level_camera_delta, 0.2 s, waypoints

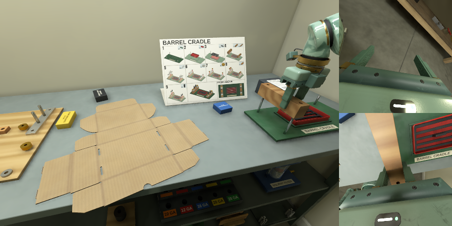R 401 264 441, 0 100 1, 98 0 22, 36. L -285 850 -420, 29 51 -81, -82 -31 -48, 110. Base. Head -14 34. Camera 1233, 0 56 83, 100 0 0

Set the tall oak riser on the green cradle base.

R500506499500500500465 L500500500 B500500500
